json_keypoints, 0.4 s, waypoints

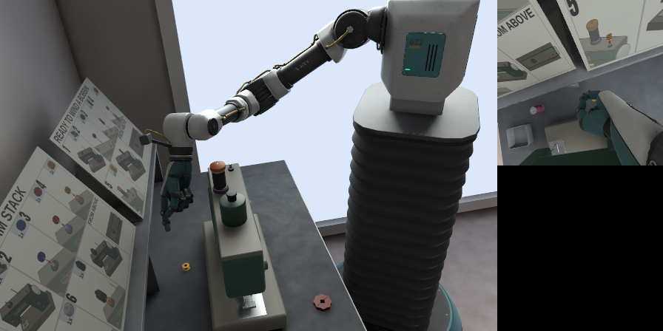R 511 -481 205, 54 66 -52, 8 -65 -75, 0, tips 33 78 95, 28 110 121, 6 40 64, -10 37 59, -22 37 55. Base. Camera 1121 19 813, -76 -38 -53, -41 91 -8
{"arm": {"points": [446.0, -560.5, 267.4, 510.4, -474.7, 212.7, 511.9, -487.8, 197.7], "thumb": [33.2, 78.2, 94.7], "index": [28.5, 109.7, 121.4], "middle": [5.5, 40.2, 63.8], "ring": [-9.9, 37.4, 58.9], "little": [-22.1, 37.5, 54.7]}, "base": [0.0, 0.0, 0.000]}

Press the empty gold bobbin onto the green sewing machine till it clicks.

{"arm": {"points": [458.0, -574.9, 186.3, 493.8, -472.5, 134.0, 494.1, -483.2, 117.1], "thumb": [33.4, 78.2, 95.3], "index": [28.6, 110.1, 121.7], "middle": [5.5, 39.8, 64.2], "ring": [-10.2, 37.3, 59.7], "little": [-22.0, 37.5, 54.3]}, "base": [-0.1, 0.1, 0.000]}
